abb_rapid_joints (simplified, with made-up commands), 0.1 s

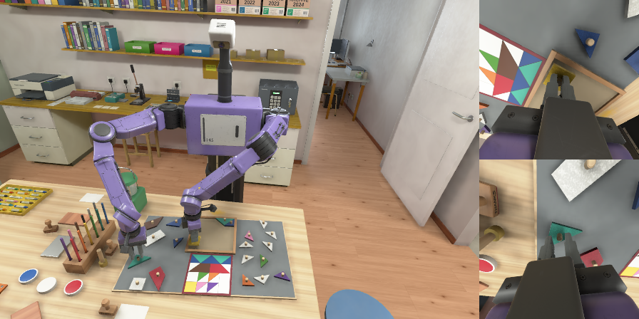R joints 91 53 52 93 -75 -62 -142, 486 -317 49, 0 0 -100, -31 95 0, 23. L joints 96 -14 48 79 -57 -57 27, 401 -102 65, 0 -1 -100, -95 -31 0, 10. Torso joints 802. Base. Camera 1161 67 907, -86 1 -51, -1 100 4
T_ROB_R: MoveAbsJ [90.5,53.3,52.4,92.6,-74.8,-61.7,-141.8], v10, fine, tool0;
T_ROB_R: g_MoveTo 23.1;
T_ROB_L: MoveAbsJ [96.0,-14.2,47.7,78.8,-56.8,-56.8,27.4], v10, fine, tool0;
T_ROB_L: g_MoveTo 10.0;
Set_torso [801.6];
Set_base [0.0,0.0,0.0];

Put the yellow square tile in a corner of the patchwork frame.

T_ROB_R: MoveAbsJ [90.2,53.0,52.4,92.2,-74.9,-61.5,-141.9], v20, fine, tool0;
T_ROB_L: MoveAbsJ [95.5,-14.5,47.5,78.3,-57.0,-56.6,27.2], v20, fine, tool0;
T_ROB_L: g_MoveTo 7.1;
